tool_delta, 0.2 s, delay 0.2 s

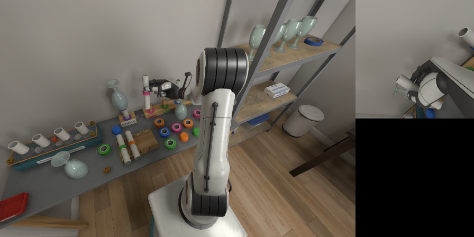R -173 479 637, -98 -6 -20, -21 31 93, 26, tips 22 44 176, 34 91 178, 9 91 177, -15 61 79, -31 60 72. Base. Camera 763, 0 76 65, 100 0 0

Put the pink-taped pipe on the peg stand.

R500539502471501479485t506543482i497476492m499478490r500500500l501500500 B500500500
